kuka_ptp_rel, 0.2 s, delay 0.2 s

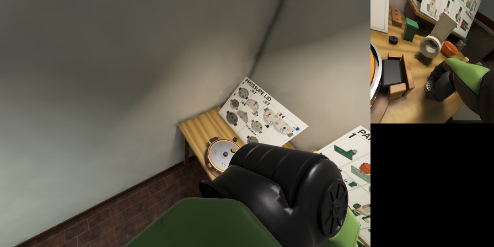R joints -45 22 109 -96 154, 29 -347 18, 0 0 -100, -80 -60 0, 28, tips 15 26 124, 24 69 126, 6 69 125, -10 40 60. Torso joints 907. Base. Head -37 54. Camera 108 -44 812, 46 -35 -81, -61 -80 0

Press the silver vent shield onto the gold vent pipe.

PTP_REL {A1 -0.69, A2 0.47, A3 1.42, A4 -0.64, A5 -0.04}
GRIP(12.7)
SET_ring({ring_x 0.0, ring_y 0.3, ring_z -1.0})
